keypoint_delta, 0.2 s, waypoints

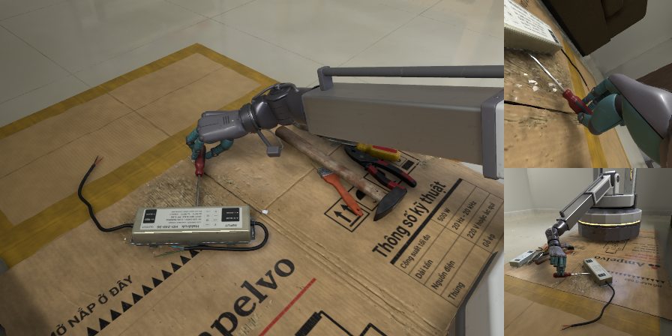R -115 602 695, -44 87 23, -89 -38 -25, 16, tips 17 34 122, 23 66 123, 5 63 123, -8 29 64, -17 31 57. Camera 655, 0 68 73, 100 0 0

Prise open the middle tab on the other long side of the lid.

R500502499486495493512505500t505544470i496469488m500482491r500500499l501500501
